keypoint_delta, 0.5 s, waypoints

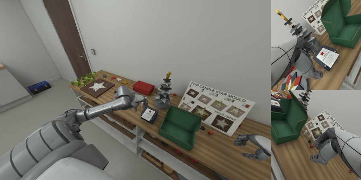R 532 509 178, 0 99 14, 5 -14 99, 29, tips 15 28 134, 24 74 136, 6 74 135, -12 74 131. L 44 549 480, 9 99 5, -87 11 -48, 69, tips 12 -9 134, 25 -93 136, 7 -94 135, -11 -94 131. Base. Head 35 37. Camera 715, 0 61 79, 100 0 0

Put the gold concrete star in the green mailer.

R499500500501501496501499505t500500500i500500500 L452491540501502503511496503t500500500i500501500m500500500r500501500 B500500500
